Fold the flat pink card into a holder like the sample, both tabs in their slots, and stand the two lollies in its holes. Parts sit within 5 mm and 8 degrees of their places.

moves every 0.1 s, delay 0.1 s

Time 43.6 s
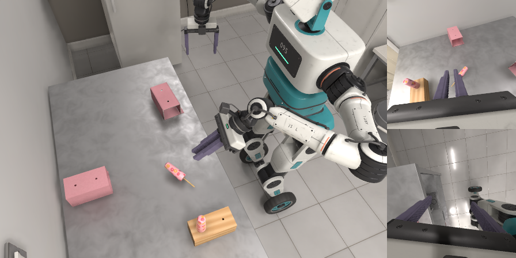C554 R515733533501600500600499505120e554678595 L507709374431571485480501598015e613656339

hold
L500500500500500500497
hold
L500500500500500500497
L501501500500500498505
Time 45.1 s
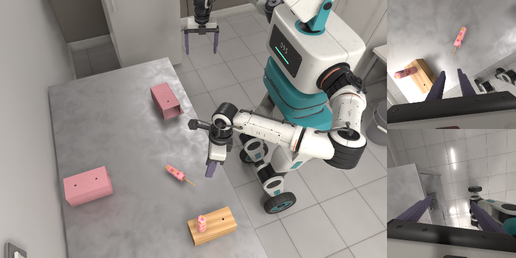C554 R515733533501600500600499505120e554678595 L520727369492599491510510599037e596652346

L518520492497510473500
L518519492497510473507
L516517492497509475500
L514515492497507478504
L511511494498506483500
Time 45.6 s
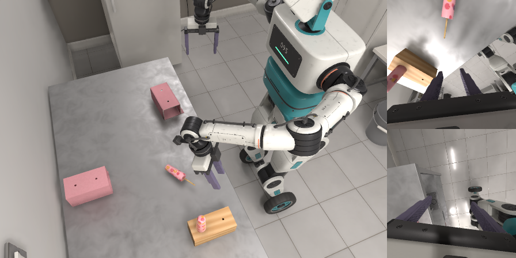C554 R515733533501600500600499505120e554678595 L530737365538591485530503595056e577657358

L508507496498504488500
L503503498499502494500
hold
hold
hold
B504500494
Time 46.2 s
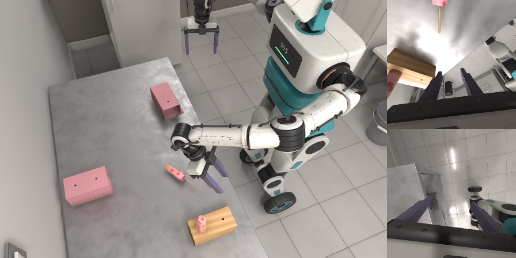C554 R515733533501600500600499505120e554678595 L532740364551584481535500594056e569663364

B513500479
B523499461
R499501501 B531498447
L498500501 B536498440
L499500501 B536498439
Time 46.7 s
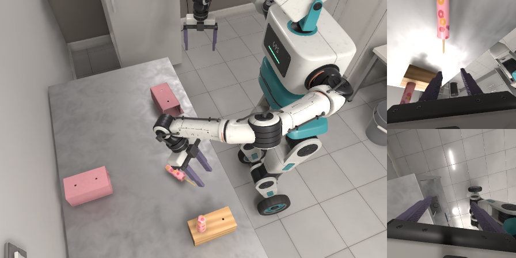C554 R513733542501600500600499494120e558678600 L513740371548584476545500589056e550663368

B532499446
L501500500 B524499459
B514500476
hold
R500499499 L502500498
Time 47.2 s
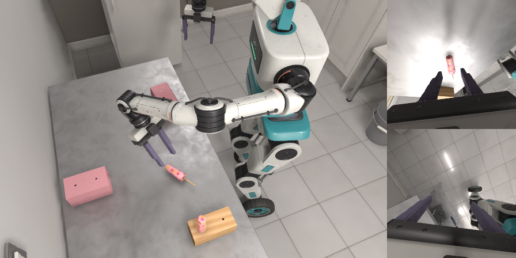C554 R512733557501600500597499477120e567678606 L481740389544584468560500580056e517663379

hold
L500500500
hold
hold
hold
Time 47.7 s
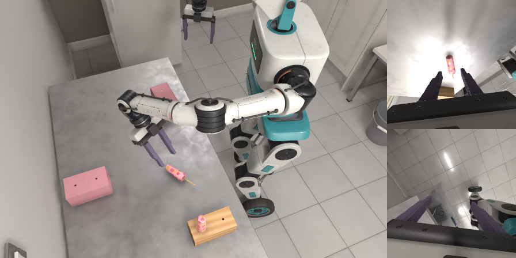C554 R512733556501600500597499477120e567678605 L482740389544584468560500580056e518663378

L501507499
L503515497
L506524494
L509529492
L511527491
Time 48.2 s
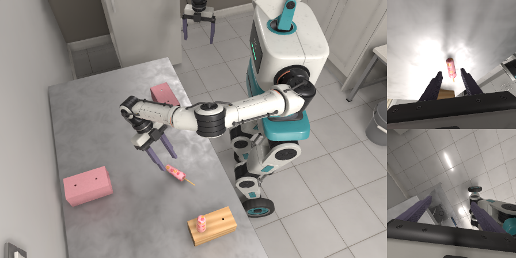C554 R512733556501600500597499477120e567678605 L484748387544584468560500580056e518666377

L510522492
L508516494
L506511495
hold
hold
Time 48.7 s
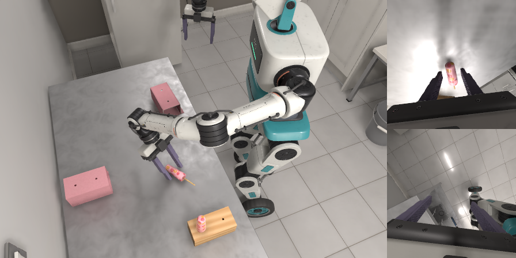C554 R512733556501600500597499477120e567678605 L488757383544584468560500580056e520671373

L500500500500500500494
hold
hold
hold
L500500500500500500494
hold
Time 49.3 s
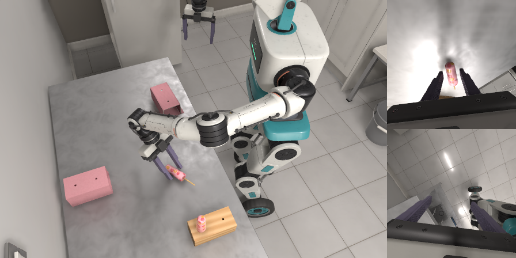C554 R512733556501600500597499477120e567678605 L488757383544584468560500580044e520671372

L500500500500500500494
hold
L500500500500500500494
hold
L500500500500500500494
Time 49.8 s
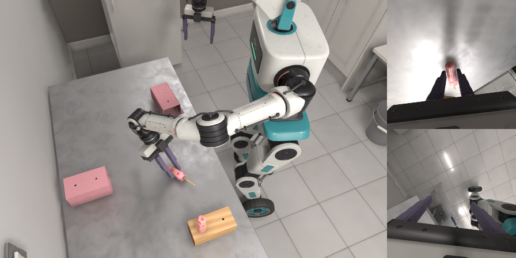C554 R512733556501600500597499477120e567678605 L488757383544584468560500580032e520671372

hold
L500500500500500500494
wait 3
L500493500e500492501
L500485500
L500476501
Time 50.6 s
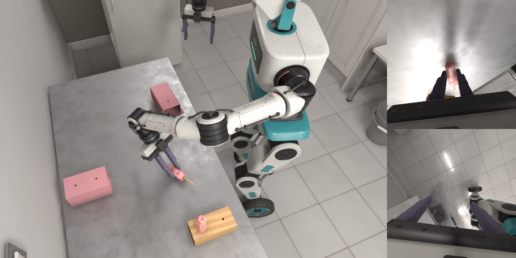C554 R512733556501600500597499477120e567678605 L488755383543584468560500580029e520669373

L500471500
L500467500
L500465502500500500500
L498459510503501503500
L495455521508502506500e510474494
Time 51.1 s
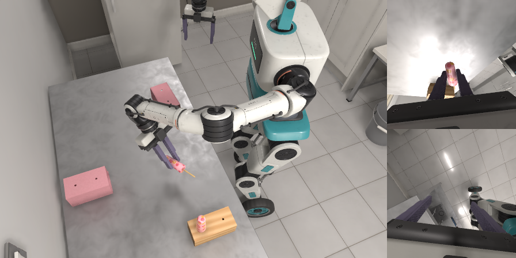C554 R512733556501600500597499477120e567678605 L488738384542585468560500580029e522661370

L492463541515503513500e513475490
L488474558521505518500e515483486
L486479566524506521500e515491484
L485482568525505522500e514496484
L485484569525505522500
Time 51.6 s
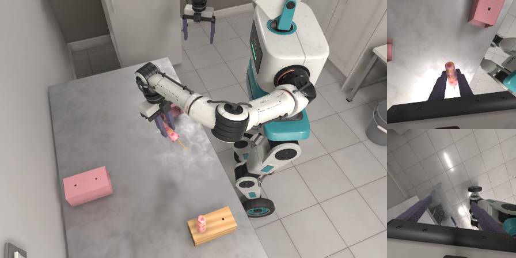C554 R512733556501600500597499477120e567678605 L482721411512599497568494573029e529651364

L485486570525506522500
L485490570525506522500
L486492569526506522500e504514490
L486494568526506522500e501516493
L487497568525506522500e496521497
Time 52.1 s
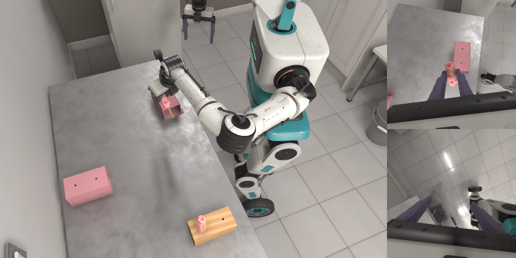C554 R512733556501600500597499477120e567678605 L474715448475588541578493562029e533655358

L488499566525506522500e491525503
L490499561523506520500
L494499546518505515500
L497500530512503510500
L499501515
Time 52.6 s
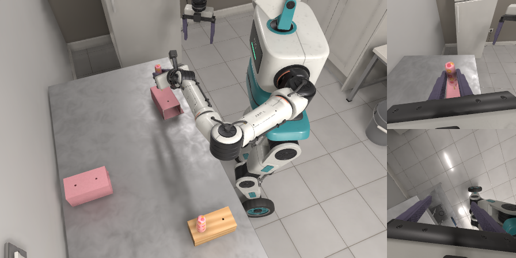C554 R512733556501600500597499477120e567678605 L469714478456554572585499553029e528667360

hold
hold
hold
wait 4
L500506501
L500511501
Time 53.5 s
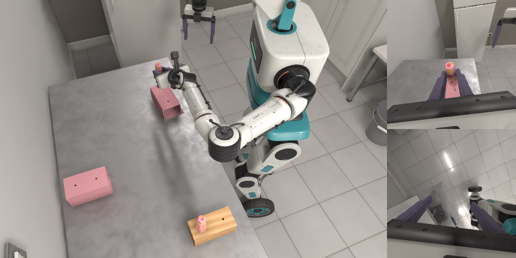C554 R512733556501600500597499477120e567678605 L469714480455550574585500552029e527671361

L500512501501500500500
L500510500
L500506500
hold
hold
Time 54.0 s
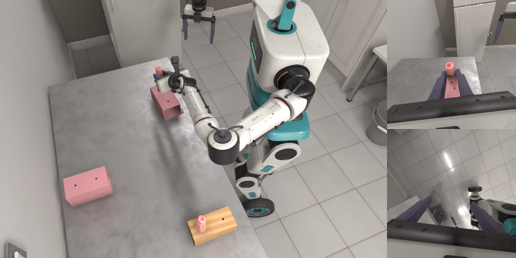C554 R512733556501600500597499477120e567678605 L469720481455550574585500552029e527675361

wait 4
L500499500
hold
hold
hold
L500507500
L500515500
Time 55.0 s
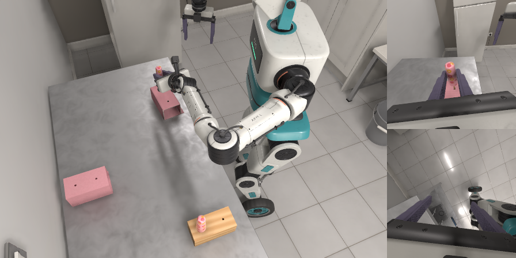C554 R512733556501600500597499477120e567678605 L469719481455550574585500552029e527675362

L500523500
L500526500
L501521500
L501513500
L500506500
